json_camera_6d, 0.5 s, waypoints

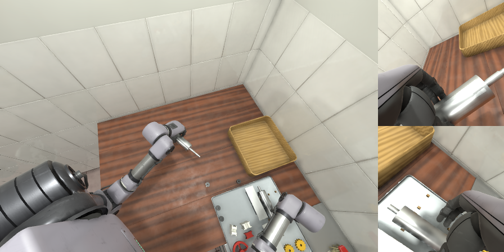R 438 408 730, -39 53 76, 87 -7 49, 52, tips 15 13 124, 23 80 125, 5 80 125, -11 40 66, -27 38 59. L -54 59 780, 0 46 89, -68 65 -33, 37, tips 15 -16 124, 22 -68 126, 5 -68 126, -12 -43 55, -28 -40 51. Base. Head 43 63. Camera 939, 0 -45 -89
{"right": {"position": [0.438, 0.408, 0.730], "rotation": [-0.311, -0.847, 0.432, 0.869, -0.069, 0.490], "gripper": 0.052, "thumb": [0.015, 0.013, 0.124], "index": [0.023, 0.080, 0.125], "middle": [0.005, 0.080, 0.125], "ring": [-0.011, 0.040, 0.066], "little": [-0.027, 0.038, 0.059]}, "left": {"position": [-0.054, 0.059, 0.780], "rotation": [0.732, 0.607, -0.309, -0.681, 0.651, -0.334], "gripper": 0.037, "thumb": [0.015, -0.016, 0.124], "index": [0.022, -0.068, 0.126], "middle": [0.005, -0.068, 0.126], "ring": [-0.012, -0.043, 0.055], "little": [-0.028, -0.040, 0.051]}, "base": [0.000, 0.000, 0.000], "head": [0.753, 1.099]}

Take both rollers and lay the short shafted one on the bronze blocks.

{"right": {"position": [0.438, 0.441, 0.795], "rotation": [-0.311, -0.847, 0.431, 0.869, -0.069, 0.490], "gripper": 0.052, "thumb": [0.015, 0.013, 0.124], "index": [0.023, 0.081, 0.125], "middle": [0.005, 0.081, 0.125], "ring": [-0.011, 0.040, 0.067], "little": [-0.027, 0.038, 0.059]}, "left": {"position": [-0.054, 0.057, 0.778], "rotation": [0.732, 0.607, -0.309, -0.681, 0.651, -0.335], "gripper": 0.022, "thumb": [0.021, -0.068, 0.103], "index": [0.020, -0.039, 0.114], "middle": [0.005, -0.044, 0.114], "ring": [-0.012, -0.043, 0.056], "little": [-0.027, -0.040, 0.051]}, "base": [0.000, 0.000, 0.000], "head": [0.753, 1.099]}
